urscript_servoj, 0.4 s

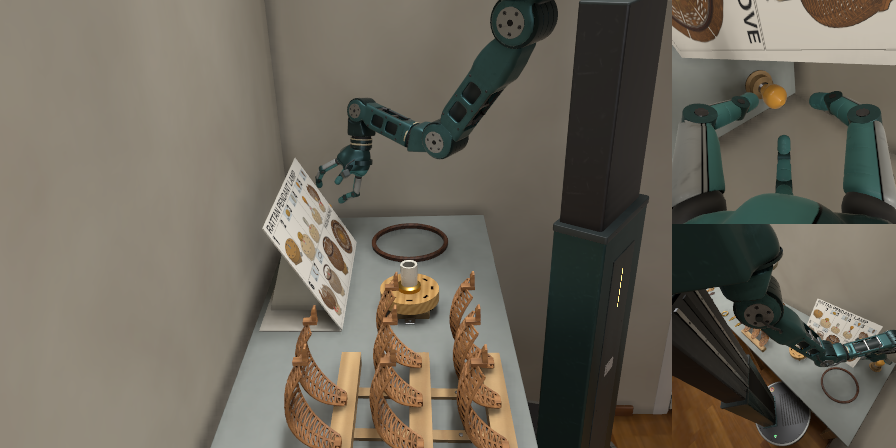R joints 2 28 76 13 -107 3, 614 37 150, 59 17 -79, 80 -14 58, 68, tips 0 -42 152, 37 21 152, -37 21 153. Torso joints 795. Base. Camera -547 1245 855, 62 -65 -44, -74 -67 -7
servoj([0.0265, 0.4874, 1.3234, 0.2337, -1.8718, 0.0442])
rq_move(138)
set_thumb([0.000, -0.042, 0.152])
set_index([0.037, 0.021, 0.152])
set_middle([-0.037, 0.021, 0.153])
set_torso([0.795])
set_base([0.000, 0.000, 0.0000])

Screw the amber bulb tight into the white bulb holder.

servoj([0.0417, 0.6038, 1.0201, 0.0273, -1.6078, -0.5259])
set_base([0.000, 0.000, 0.0001])
